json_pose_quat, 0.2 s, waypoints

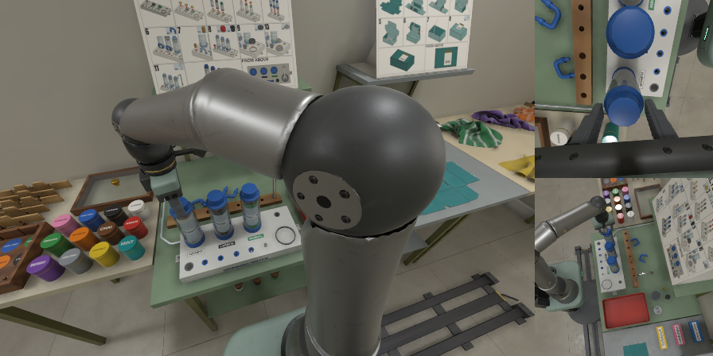R 384 251 208, 0 0 -100, -99 -17 0, 54. Base. Camera 12 127 603, 70 -20 -69, -28 -96 0
{"arm": {"position": [0.384, 0.251, 0.208], "rotation": [0.001, 0.765, -0.645, 0.001], "gripper": 0.054}, "base": [0.000, 0.000, 0.000]}

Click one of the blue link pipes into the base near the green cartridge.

{"arm": {"position": [0.384, 0.251, 0.216], "rotation": [0.001, 0.765, -0.644, 0.001]}}
